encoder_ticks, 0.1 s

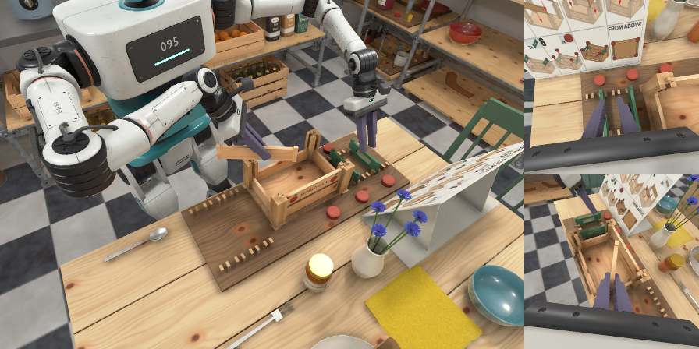R joints 92 18 -96 125 -125 72 72, 392 73 202, 43 38 -82, 67 -74 1, 8. L joints 81 69 -92 96 -100 56 14, 553 379 123, 41 -11 -91, -27 -96 0, 27. Torso joints 359. Base. Camera 774 -357 801, -43 47 -77, 73 68 1
3095,2247,961,3471,631,2871,2871,8,2969,2837,1000,3141,906,2681,2207,27,359,0,0,2048

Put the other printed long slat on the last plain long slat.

3089,2214,969,3416,664,2805,2758,0,2969,2837,1000,3141,907,2680,2206,27,359,0,0,2048
